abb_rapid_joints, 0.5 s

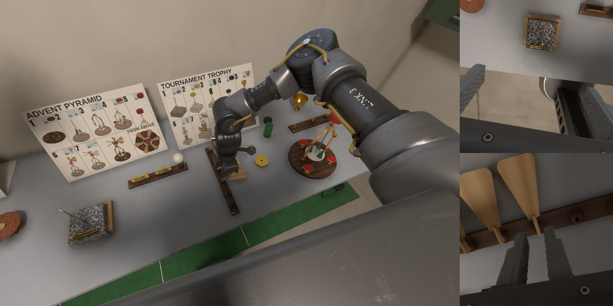R joints 89 12 -126 97 -52 -4 -98, 479 -118 843, 0 3 -100, -100 -3 0, 19. L joints -27 139 33 102 -75 40 133, 471 423 1249, 0 0 -100, 0 -100 0, 110. Torso joints 805. Base. Head -17 54. Camera 120 -21 1491, 56 -17 -81, -30 -96 0
T_ROB_R: MoveAbsJ [89.2,11.8,-125.9,96.8,-52.3,-4.3,-98.2], vmax, fine, tool0;
T_ROB_R: g_MoveTo 18.8;
T_ROB_L: MoveAbsJ [-27.3,139.4,33.1,101.6,-74.6,40.3,133.4], vmax, fine, tool0;
T_ROB_L: g_MoveTo 110.0;
Set_torso [805.1];
Set_base [0.0,0.0,0.0];
Set_head [-17.2,54.4];

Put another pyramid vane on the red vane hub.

T_ROB_R: MoveAbsJ [87.7,11.2,-125.7,95.2,-51.8,-4.7,-102.4], vmax, fine, tool0;
T_ROB_L: MoveAbsJ [-27.0,139.8,32.1,101.6,-73.7,40.6,133.5], vmax, fine, tool0;
